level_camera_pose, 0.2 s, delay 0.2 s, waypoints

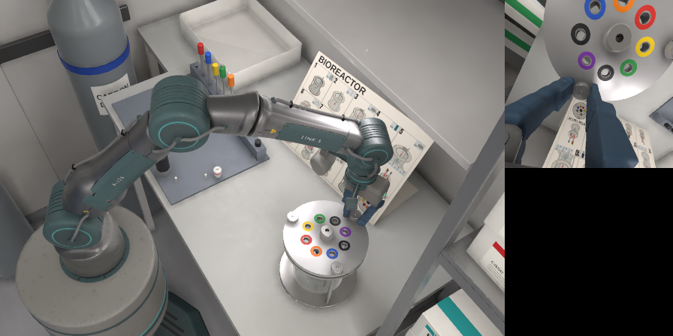R 232 1017 640, -1 100 -1, -77 0 63, 25. Base. Camera 1223, 0 80 60, 100 0 0
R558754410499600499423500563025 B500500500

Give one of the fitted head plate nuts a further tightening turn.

R560754411499600499505501600014
